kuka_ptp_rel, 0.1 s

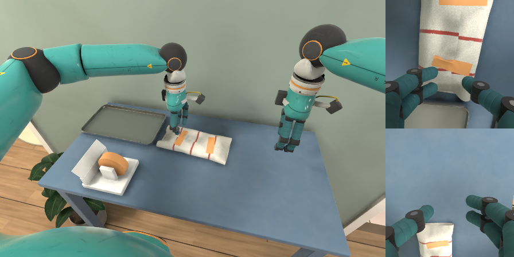R joints 121 78 -84 103 -72 90 53, 494 -245 158, -3 0 -100, -100 2 3, 41, tips 0 -30 145, 12 29 146, -12 29 147. L joints 115 45 -80 84 -84 86 -115, 553 55 82, 3 -1 -100, -100 -2 -3, 30, tips 0 24 145, 12 -23 146, -12 -23 147. Torso joints 405. Base. Camera 87 -108 539, 70 17 -69, 24 -97 0

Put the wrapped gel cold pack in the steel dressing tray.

R: GRIP(41.4)
L: PTP_REL {A1 0.14, A2 -0.21, A3 0.04, A4 -0.17, A5 0.06, A6 0.11, A7 0.07}
L: GRIP(50.7)
L: SET_thumb({thumb_x 0.0, thumb_y 8.5, thumb_z 0.0})
L: SET_index({index_x 0.0, index_y -8.3, index_z 0.0})
L: SET_middle({middle_x 0.0, middle_y -8.4, middle_z 0.0})
